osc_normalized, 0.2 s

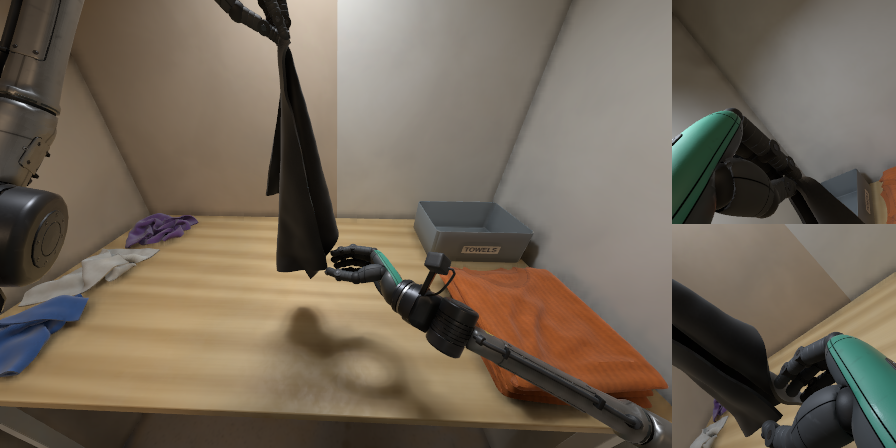R 492 2 219, 21 97 -11, 98 -21 0, 32, tips 15 24 125, 21 70 125, 4 70 126, -13 71 122, -28 73 110. L 550 79 585, 14 -63 -76, -16 74 -65, 0, tips 12 -43 124, 22 -50 126, 4 -49 126, -12 -47 122, -28 -49 109. Base. Head 0 24. Camera 149 0 519, 85 0 -52, 0 -100 0

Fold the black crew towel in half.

[-0.037, 0.005, 0.002, 0.000, 0.000, 0.000, 0.34, 0.000, 0.000, 0.000, 0.000, 0.000, 0.000, 0.000, 0.000, 0.000, 0.000, 0.000, 0.000, 0.000, 0.000, 0.000, 0.000, 0.000, 0.000, 0.000, 0.000, 0.000, 1.00, 0.000, 0.000, 0.000, 0.000, 0.000, 0.000, 0.000, 0.000, 0.000, 0.000, 0.000, 0.000, 0.000, 0.000, 0.000, 0.000, 0.000, 0.000, 0.000, 0.000]
